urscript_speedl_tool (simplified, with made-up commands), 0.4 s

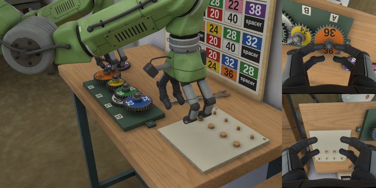R 72 360 579, 0 100 0, -48 0 88, 55, tips 19 -35 135, 18 35 135, -18 35 135, -18 -35 135. L -131 405 961, 0 100 0, -65 0 76, 21, tips 18 18 130, 18 -19 131, -18 -18 131, -18 19 130. Base. Camera 466, -3 47 88, 100 7 0

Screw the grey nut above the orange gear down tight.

right: speedl(in_tool([0.000, 0.000, 0.000, 0.00, 0.00, 0.00]), a=5)
right: rq_move(144)
right: set_thumb([0.000, 0.000, 0.000])
right: set_index([0.000, 0.000, 0.000])
right: set_middle([0.000, 0.000, 0.000])
right: set_ring([0.000, 0.000, 0.000])
left: speedl(in_tool([0.015, 0.033, 0.001, 0.01, 0.00, -2.13]), a=5)
left: rq_move(213)
left: set_thumb([0.000, 0.000, 0.000])
left: set_index([0.000, 0.000, 0.000])
left: set_middle([0.000, 0.000, 0.000])
left: set_ring([0.000, 0.000, 0.000])
set_base([0.000, 0.000, 0.000])
